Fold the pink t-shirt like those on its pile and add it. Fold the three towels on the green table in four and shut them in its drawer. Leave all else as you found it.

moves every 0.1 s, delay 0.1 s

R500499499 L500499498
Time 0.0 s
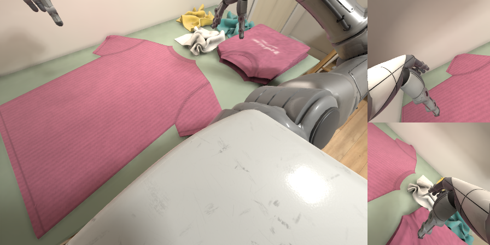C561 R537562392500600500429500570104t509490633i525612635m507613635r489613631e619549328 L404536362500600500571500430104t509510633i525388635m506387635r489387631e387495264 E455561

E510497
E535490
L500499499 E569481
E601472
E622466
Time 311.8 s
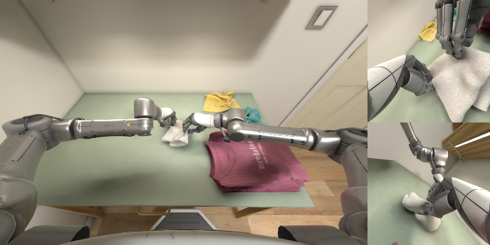C548 R500621349448584511417446518000t518547633i519563636m506559635r489554631e623578299 L476630364501600501443501418008t517457635i524427635m507438636r489447631e378575310 E500549

Rt503530484 Lt501495500
Rt503530484 Lt501494500i501500500r500498500
Rt503530484 Lt502484494i500508498m499507497r500491500
Rt503530484 Lt504471487i499515496m499512495r500492500
Rt503530484 Lt505463479i498520493m499515493
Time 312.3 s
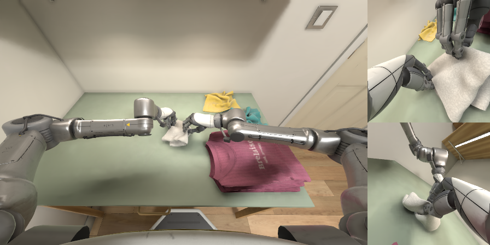C548 R500621349448584511417446518000t518547633i519563636m506559635r489554631e623578299 L476630364501600501443501418004t518453635i525429635m507438636r489444631e378575310 E500549

Rt503530484 Lt504466481i498518494
Rt503530484 Lt504467482
Rt503530484 Lt504467482
Rt503530484 Lt504467482
Rt503530484 Lt504467482
Rt503530484 Lt504467482
Rt503530484 Lt504467482
Rt503530484 Lt504467482
Rt503530484 Lt504467482
Rt503530484 Lt504467482
Rt503530484 Lt504467482
Rt503530484 Lt504467482
Rt503530484 Lt504467482
Rt503530484 Lt504467482
Rt503530484 Lt504467482
Rt503530484 Lt504467482
Rt503530484 Lt504467482
Rt503530484 Lt504467482
Rt503530484 Lt504467482
Rt503530484 Lt504467482
Rt503530484 Lt504467482
Rt503530484 Lt504467482
Rt503530484 Lt504467482
Rt503530484 Lt504467482
Rt503530484 L497501498t504467482
Rt503530484 L496500498500500500500t504467482
Rt503530484 L495498497501499500500t504467482
Rt503530484 L494495497501499500500t504467482
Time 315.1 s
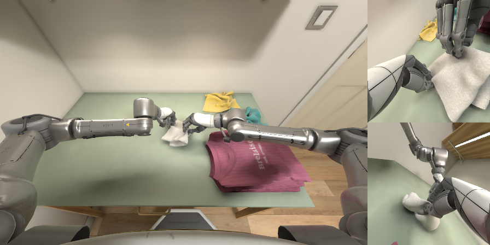C548 R500621348447584511418446518000t518547633i519563636m506559635r489554631e623578299 L475630364501600501443501418000t518451634i524432634m507438636r489441631e377575309 E500549

Rt503530484 L493494498501499499500t504467482
Rt503530484 L494494498501498499500t504467482
Rt503530484 L496495498t504467482
Rt503530484 L498496499501499500500t504467482
Rt503530484 Lt504467482
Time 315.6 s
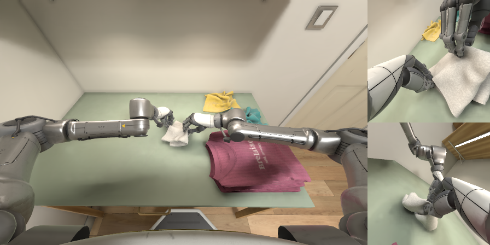C548 R500621348448584511417446518000t518547633i519563636m506559635r489554631e623577299 L473628363502600502446503416000t518451634i524433634m507438636r489441631e375575307 E500549

Rt503530484 L499499499t504467482
Rt503530484 Lt504467482
Rt503530484 Lt504467482
Rt503530484 L499499499t504467482
Rt503530484 L495499498500499500500t504467482
Rt503530484 L491499496501497500500t504467482
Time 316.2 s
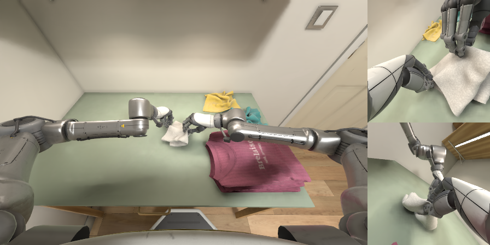C549 R500621348447584511418446518000t518547633i519563636m506559635r489554631e623578299 L472627363502600503446503416000t518451634i524433634m507438636r489441631e374574307 E500549

Rt503530484 L485499494501495500500t504467482
Rt503530484 L481498492501494500500t504467482
Rt503530484 L479498492501493499500t504467482
Rt503530484 L478499491500492499500t504467482
Rt503530484 L477499491500492500500t504467482
